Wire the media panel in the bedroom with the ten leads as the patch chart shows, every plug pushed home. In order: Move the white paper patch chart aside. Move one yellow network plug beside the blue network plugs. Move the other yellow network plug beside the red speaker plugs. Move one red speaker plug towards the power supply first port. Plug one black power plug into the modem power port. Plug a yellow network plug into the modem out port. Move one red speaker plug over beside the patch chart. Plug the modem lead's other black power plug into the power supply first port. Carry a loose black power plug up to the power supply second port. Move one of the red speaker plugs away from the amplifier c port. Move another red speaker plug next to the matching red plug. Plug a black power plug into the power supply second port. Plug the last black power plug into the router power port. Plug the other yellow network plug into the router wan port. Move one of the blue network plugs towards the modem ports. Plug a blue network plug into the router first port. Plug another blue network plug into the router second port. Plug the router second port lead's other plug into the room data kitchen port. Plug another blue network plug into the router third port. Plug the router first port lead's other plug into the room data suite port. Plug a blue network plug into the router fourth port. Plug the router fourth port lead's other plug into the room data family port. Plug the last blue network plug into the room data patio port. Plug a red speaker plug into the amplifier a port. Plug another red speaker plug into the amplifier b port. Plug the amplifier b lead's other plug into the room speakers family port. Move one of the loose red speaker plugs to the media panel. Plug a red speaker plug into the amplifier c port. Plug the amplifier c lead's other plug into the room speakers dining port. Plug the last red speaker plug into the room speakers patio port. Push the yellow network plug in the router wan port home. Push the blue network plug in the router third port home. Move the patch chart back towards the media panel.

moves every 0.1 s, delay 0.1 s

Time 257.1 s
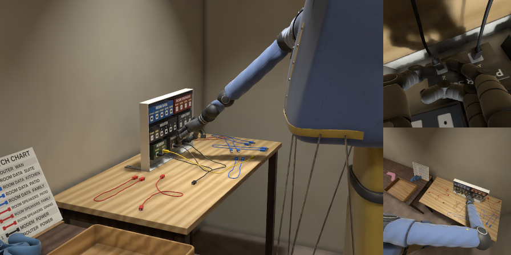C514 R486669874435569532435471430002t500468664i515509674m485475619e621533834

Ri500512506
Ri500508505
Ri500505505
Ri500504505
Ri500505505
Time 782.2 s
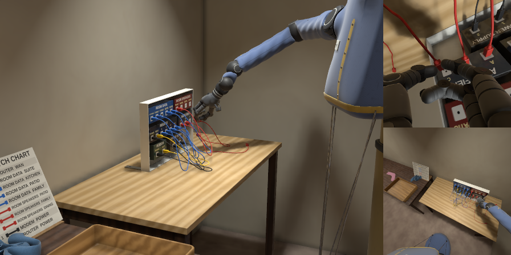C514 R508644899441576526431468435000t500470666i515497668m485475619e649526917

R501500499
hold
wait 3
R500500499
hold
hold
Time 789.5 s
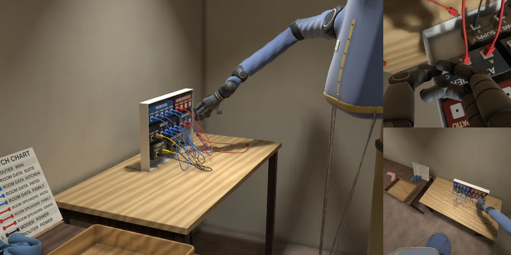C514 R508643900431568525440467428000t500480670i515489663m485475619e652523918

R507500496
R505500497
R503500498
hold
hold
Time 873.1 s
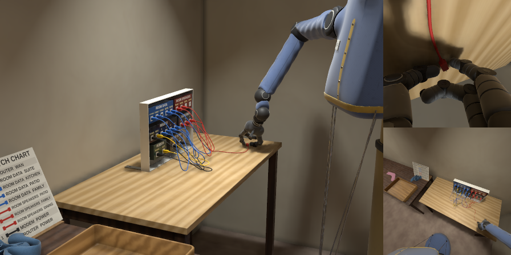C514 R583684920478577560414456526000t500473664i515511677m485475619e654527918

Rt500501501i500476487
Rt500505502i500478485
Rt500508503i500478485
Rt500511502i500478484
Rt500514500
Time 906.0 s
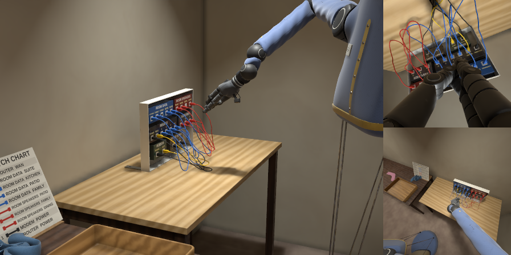C514 R524611817436568535432470433000t500518677i515524691m485498682e654490847

Ri500490499m500521505
R500499500499501501500t500524484m500517505
R499499503494506504500i500489499m500523507
R497499509488511508500i500489499m500516506
R495499515483516513500t500523485i500490499m500522506
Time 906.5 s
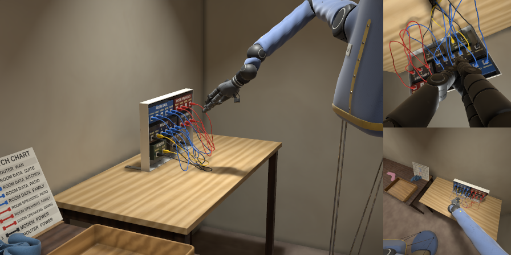C514 R524611818435568535430464439000t500520677i515527692m485501682e655489846

R494500518479520516500m500514504
R494500519477521516500i500490499m500521505
R493499519477521516500t500521487m500514504
R493499519478521517500m500521505
R493499518479520516500t500520488m500514504
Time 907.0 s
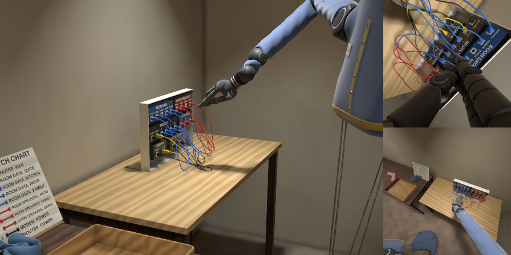C514 R520611827430563534429432481000t500520677i515527692m485502681e657488846

R495499514482517514500t500521487m500513503
R497500511486514511500t500519487
R498500507491509507500t500520487
R499500504494506504500t500518488m500513504
R500499501t500519488
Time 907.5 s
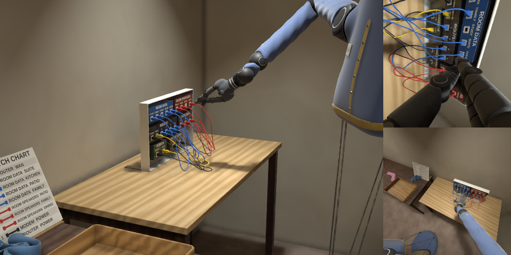C514 R517611835427558536447418523000t500521677i515528692m485502679e658490847

Rt500519487m500513505
R501499499t500520487
R501499499500500501500t500522486m500513506
Rt500521486m500512506
R501500499t500520486
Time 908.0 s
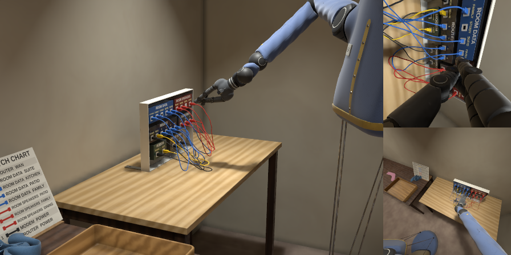C514 R517610836426557536449418526000t500521677i515528692m485503680e658490847

Rt500495502i500492499m500516507
Rt500487506i500491499
Rt500481508i500491499m500517507
Rt500482507
Rt500485505i500494499m500519507
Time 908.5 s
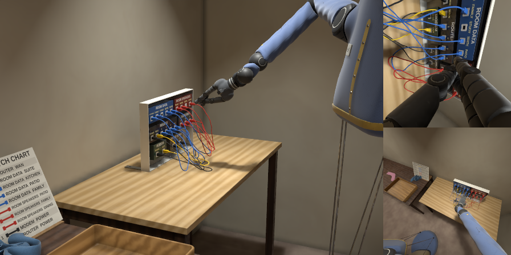C514 R517610836426557536449418526000t500515680i515523691m485499682e658490847

Rt500490503i500494499m500519507
Rt500491501
Rt500490500
Rt500491499
Rt500497497
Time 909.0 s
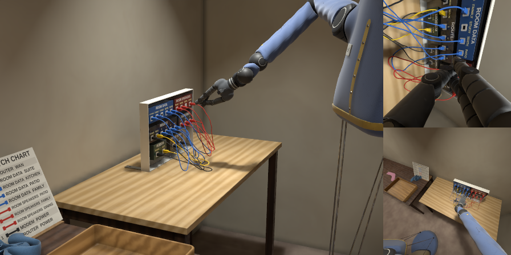C514 R517610836426557536449418526000t500512677i515520691m485494682e658490847

Rt500502494i500496500m500524508
Rt500505492
Rt500506491
Rt500494499i500512500m500512502
Rt500483503
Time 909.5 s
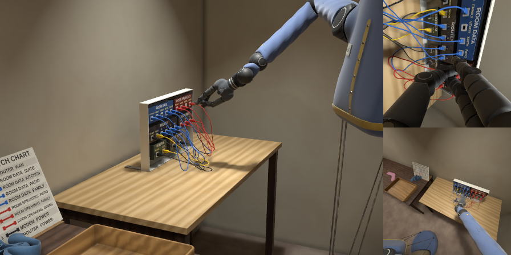C514 R517610836426557536449418526000t500512673i515519691m485492682e658490847

Rt500483503i500512500m500512502
Rt500483502i500512499m500512502
Rt500483502i500512499m500512502
Rt500483501i500512498m500512502
Rt500481503i500512498m500512502
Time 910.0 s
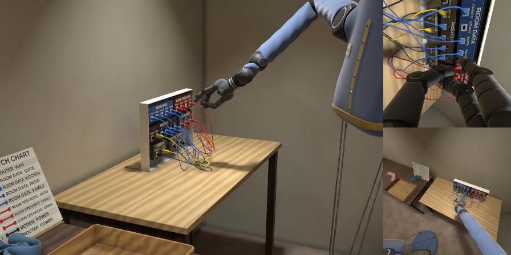C514 R517610836426557536449418526000t500502670i515537690m485480671e658490847

Rt500474506i500512497m500512502
Rt500471508i500512497m500513503
Rt500470508i500512496
Rt500469508i500511496m500516506
Rt500469508i500511495
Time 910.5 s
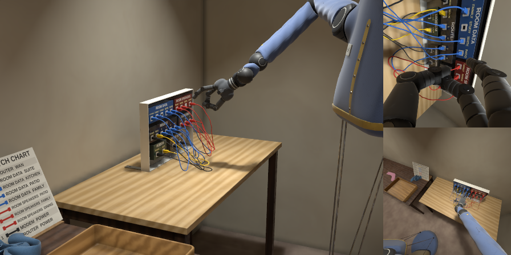C514 R517610836426557536449418526000t500494669i515554685m485475663e658490847

Rt500468508i500507496m500517508
Rt500495506i500501496
Rt500526486i500496497
Rt500530476i500494497
Rt500529471m500518509
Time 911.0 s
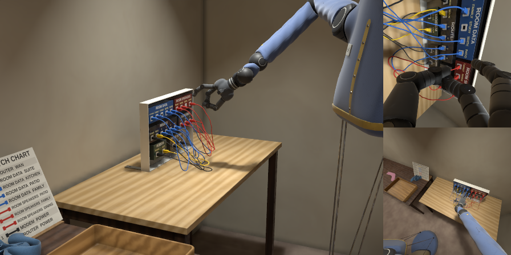C514 R517610836426557536449418526000t500502666i515558679m485481664e658490847

Rt500527471m500520510
Rt500526473i500499500m500522511
Rt500525473m500523511
Rm500524512
Rt500521472m500525512
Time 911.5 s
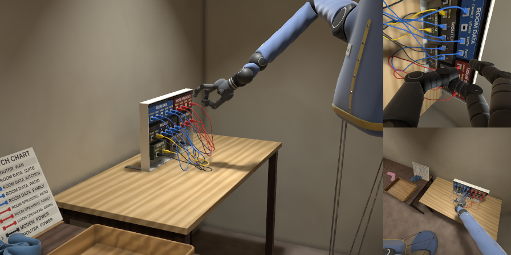C514 R517610836426557536449418526000t500512662i515555678m485489665e658490847

Rt500519472m500525512
Rm500526511
Rt500517474m500526511
Rt500513484m500526511
Rt500497498m500518509
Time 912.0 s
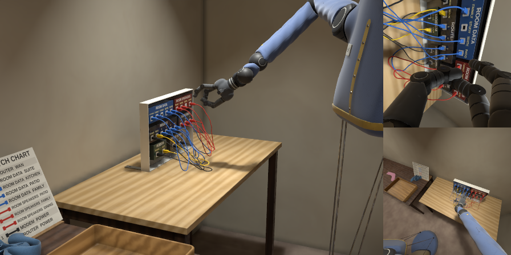C514 R517610836426557536449418526000t500518660i515554678m485496668e658490847

Rt500482507m500524509
Rt500485503m500526511
Rt500482505m500525511
Rt500470515m500525511
Rt500469516m500525512
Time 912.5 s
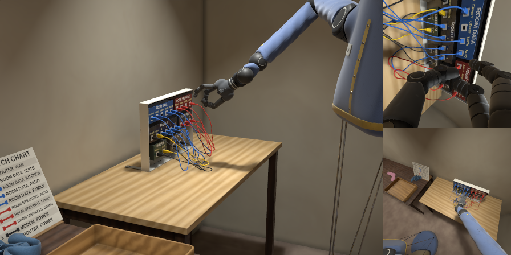C514 R517610836426557536449418526000t500510662i515554678m485491666e658490847

Rt500468515m500525511
Rt500468514m500523510
Rt500466515m500522510
Rt500462516
Rt500461515m500522510
Rt500463513m500521509
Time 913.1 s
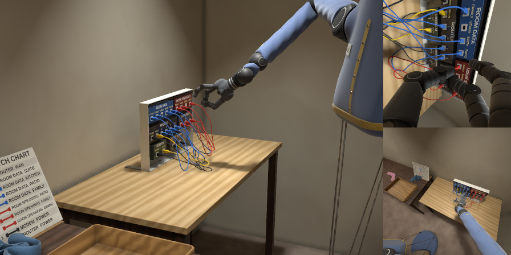C514 R517610836426557536449418526000t500503669i515554678m485487667e658490847

Rm500521509
Rt500479507m500521510
Rt500475506m500519507
Rt500466511m500521509
Rt500465513
Rt500465512
Rt500465512m500522511
Rt500464512m500521511
Rm500521510
Rt500464511m500521510
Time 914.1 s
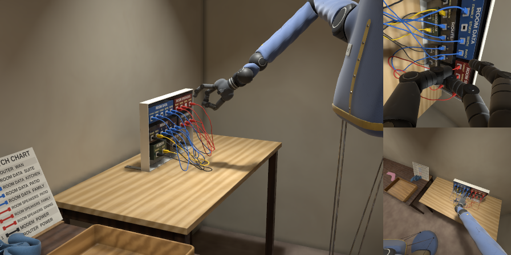C514 R517610836426557536449418526000t500498668i515554678m485482665e658490847

Rt500464511m500520510
hold
Rt500464511m500520510
Rt500464511m500520509
Rt500484508m500519509
Rt500469508m500517507
Rt500463511m500519509
Rt500464511m500520509
Rt500464511m500520510
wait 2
Rt500464510m500520510
hold
Rt500464510m500520510
Rt500464510m500519510
hold
Rt500464509
Rt500472508i500517500m500508499
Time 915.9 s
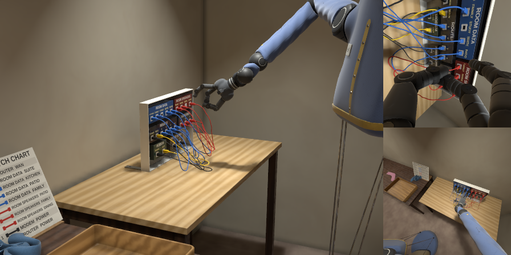C514 R517610836426557536449418526003t500491669i515554678m485479664e658490847

Rt500466508i500511502m500502496
Rt500466508i500509502m500502496
Rt500465509i500507501m500502496
Rt500464508i500508501m500503496
Ri500509500
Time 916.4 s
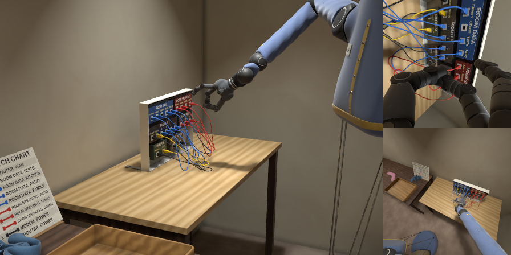C514 R517610836426557536449418526011t500488668i515568680m485476660e658490847

Ri500509500
Rt500465509i500509499m500504497
Ri500509499m500504497
Ri500509498
Ri500508498m500504497
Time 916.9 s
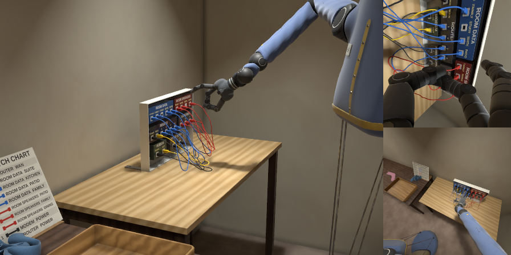C514 R517610836426557536449418526019t500487667i515583680m485475658e658490847

Ri500505499
hold
Rt500497507m500508499
Rt500495508m500504497
Rt500471508
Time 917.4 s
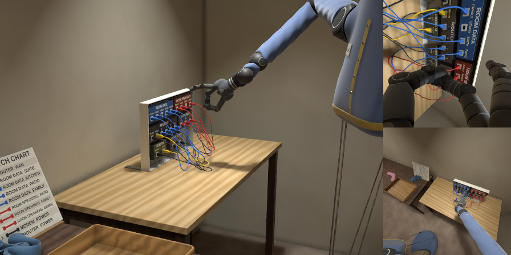C514 R517610836426557536449418526022t500488666i515591678m485476659e658490847

Rt500472508m500498493
Rt500473507
Rt500471508m500501495
Rt500468509m500501495
hold
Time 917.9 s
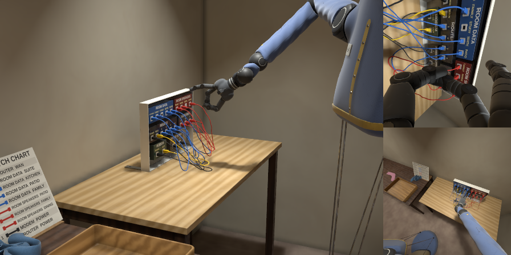C514 R517610836426557536449418526022t500489665i515591678m485476658e658490847

Rt500474508
Rt500476506
Rt500477506m500503496
Rt500478506m500503496
Rt500479506m500503496
Rt500483506m500507499
Rt500480506m500503496
Rt500480507m500503496
Rm500502495
hold
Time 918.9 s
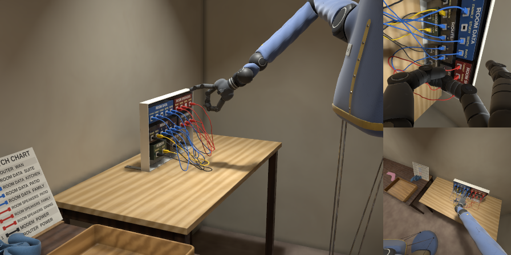C514 R517610836426557536449418526024t500486660i515591678m485474655e658490847

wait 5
R502508502498500495500
R503517506496500490500
R502526511493499485500
R501531514492499482500
R495533516492500483500
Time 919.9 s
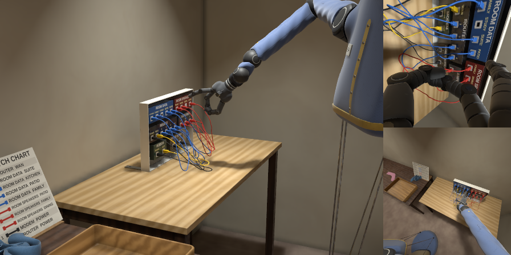C514 R517621840438573530434431531024t500486660i515591678m485474655e655494847

R488530516494501487500
R484523513496501492500
R483515509
R487508506500500499500
R491505504
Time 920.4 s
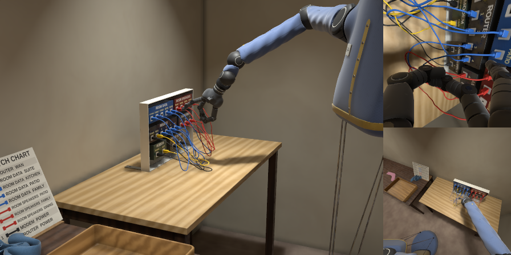C514 R510632847448582525426443536024t500486660i515591678m485474655e647508848

hold
hold
R501499499
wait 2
R501500499
R499500499
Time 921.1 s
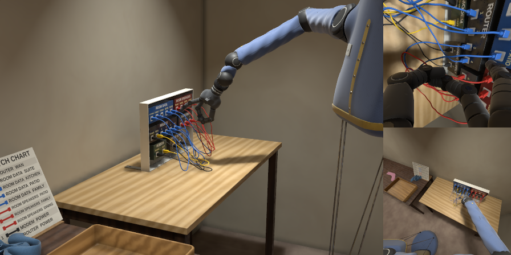C514 R509633847448582525426442536024t500486660i515591678m485474655e647509848

R497501499500501500500
R495502499
R494502500
R495501500
R499500500500500500500
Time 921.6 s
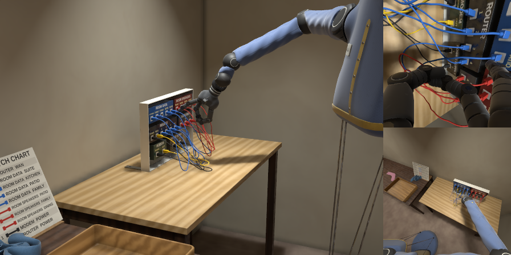C514 R506634848449582526427443536024t500486660i515591678m485474655e645512848

hold
hold
hold
R500499499
hold
R499499499
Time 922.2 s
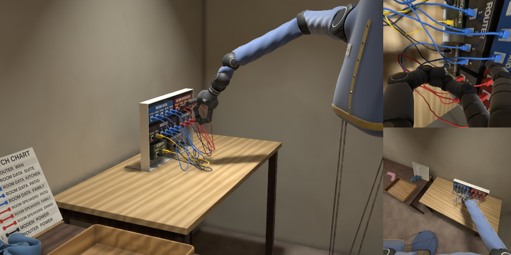C514 R506633848449582526427443536024t500486660i515591678m485474655e645512848

hold
R500500500
R499500500i500502499
R499500500i500503499
R498500500i500504498
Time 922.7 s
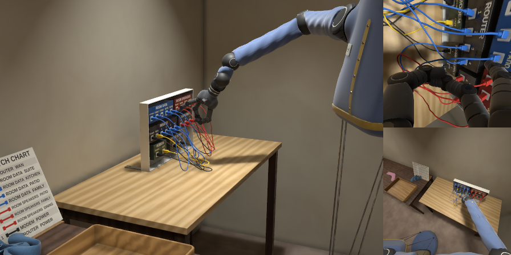C514 R505633848448582526427442536023t500486660i515589679m485474655e645513848

R498500500499500499500i500507497
R498500500i500509496
R497501500i500511495
R501500499500500500500i500514494
R501500498i500514494
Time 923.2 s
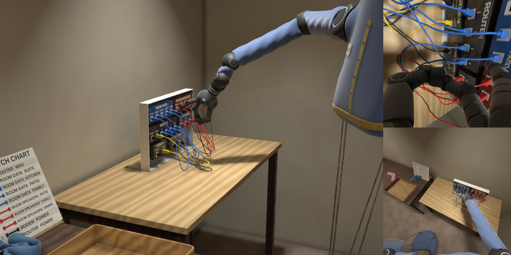C514 R505633848448581525427442536025t500486660i515591677m485474655e645513848

R500500499500500499500
Ri500497502
Ri500486506
Ri500484507
hold
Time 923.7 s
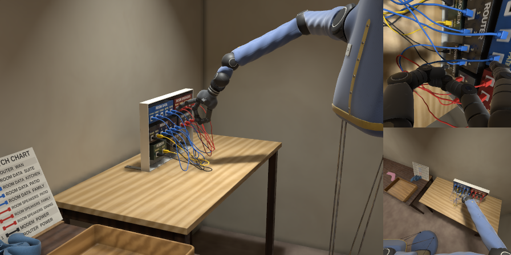C514 R505633848448582525427442536025t500485659i515592678m485474655e644513848

Rt500481507
R503500497
R510498494500500499500
R515497491t500481508m500502495
R511497493
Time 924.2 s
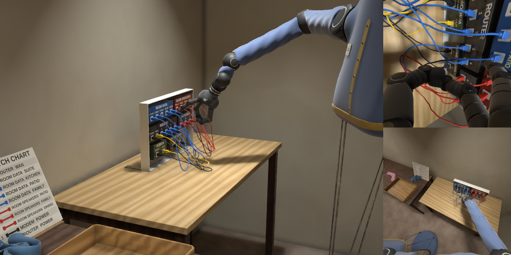C514 R508633847449582525426443537022t500485659i515586680m485474655e646510848

hold
Rt500480508
hold
R500499500
R500499499500500501500
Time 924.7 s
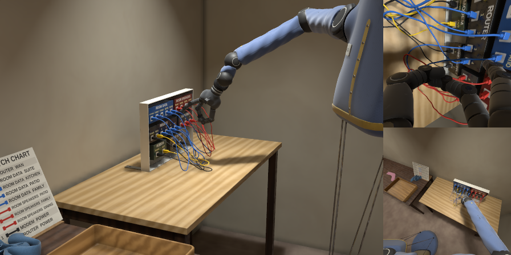C514 R509633846449582525426443536022t500485659i515586680m485474655e646510848

R509500490
R520501480
R525503474
R525506473
R518516477
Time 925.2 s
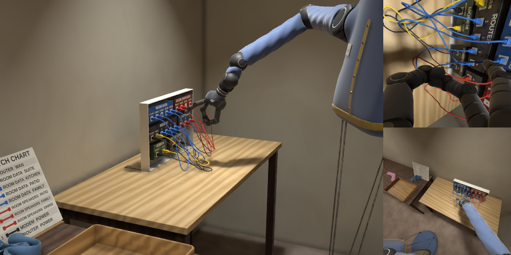C514 R516634838448582525427442536022t500485659i515586680m485474655e648506848

R509526484500500499500
R499533494
R491534501
R484530506
R479525508
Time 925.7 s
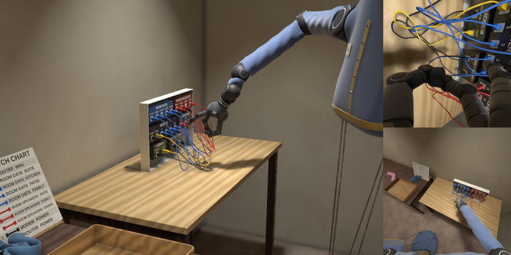C514 R516648834449582525426443536022t500485659i515586680m485474655e645513848

R480518508
R483514507
R489509506
R493507503
R497503501
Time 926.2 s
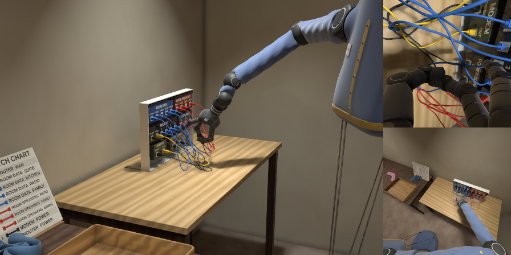C514 R507657839449582525426443536022t500485659i515586680m485474655e639526847

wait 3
Ri500503499
Ri500504498
Ri500504498
hold
hold
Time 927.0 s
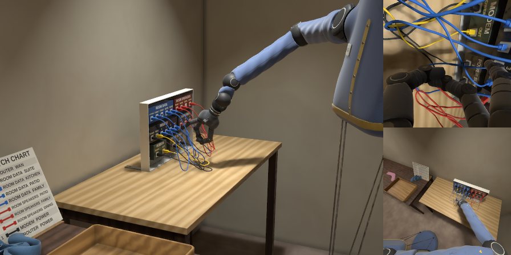C514 R506657839449582525426443536024t500485659i515589679m485474655e639527847

Ri500501500
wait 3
R496501503
R491502505
R491503505
R494502503
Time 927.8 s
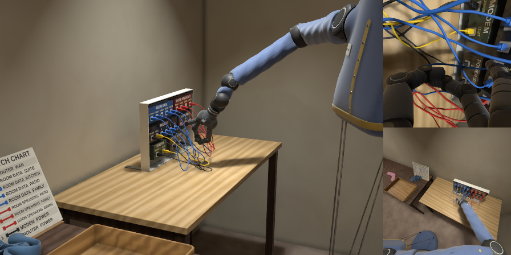C514 R504658840449582525426443536025t500485659i515591678m485474655e638528847

R497500501
hold
hold
hold
hold
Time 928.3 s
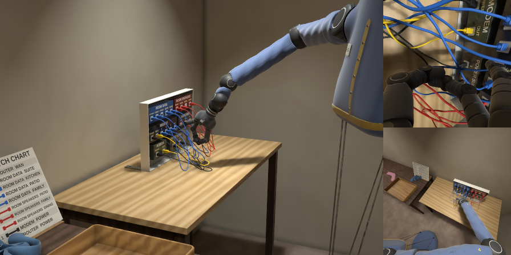C514 R502658841449582525426443536025t500485659i515591678m485474655e637530846

hold
hold
hold
R500499499
R499499499500499501500
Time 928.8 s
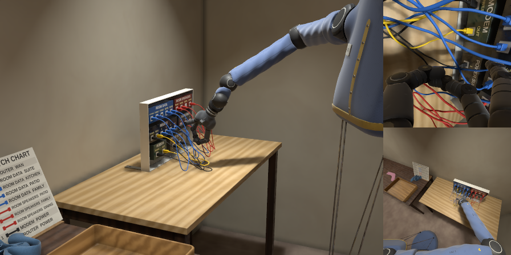C514 R502658841449582525426443536025t500485659i515591678m485474655e637530846

hold
R500500500
R500500500
R499500500
hold
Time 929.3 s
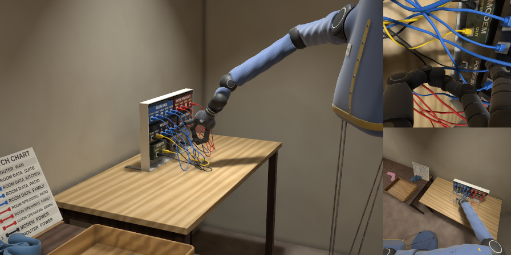C514 R501658841448582525426443536025t500485659i515591678m485474655e637530846

R500499500
R499499500
hold
R499500500
hold
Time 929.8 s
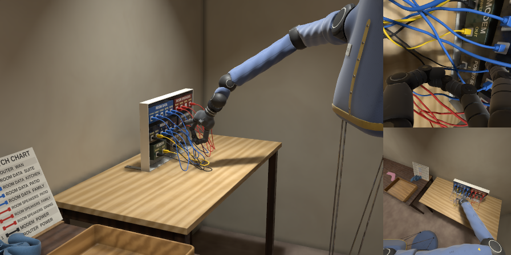C514 R501658842448582525426443536024t500485659i515590678m485474655e636531846

R499499500
R499499500i500501499
R499500500
R499500500i500503498
hold
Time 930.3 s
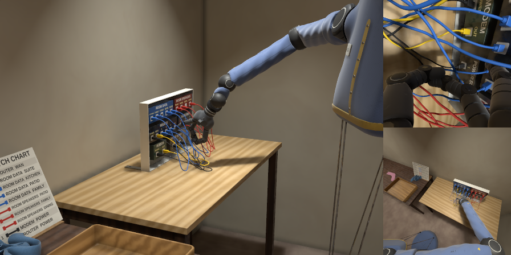C514 R500658842448582525426442536024t500485659i515590678m485474655e636531846

R499499500i500504498
R499499500i500504499
R499499500i500503500
Ri500500501
Ri500496502
